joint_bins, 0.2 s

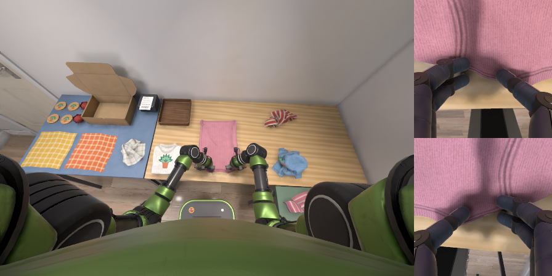R joints 3 -12 95 39 -93 75, 362 -169 20, 0 0 -100, 18 -98 0, 32, tips 0 -25 146, 12 24 146, -12 24 147. L joints -25 -7 90 40 -75 97, 361 14 18, 0 0 -100, -18 -98 0, 31, tips 0 24 145, 12 -24 146, -12 -24 147. Torso joints 757. Base. Head 0 63. Camera 95 0 943, 45 0 -89, 0 -100 0

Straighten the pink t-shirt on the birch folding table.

127 128 127 128 129 128 65 128 128 128 128 128 128 128 128 128 128 128 127 128 129 127 65 128 128 128 128 128 128 128 128 128 128 128 128 128 128 128
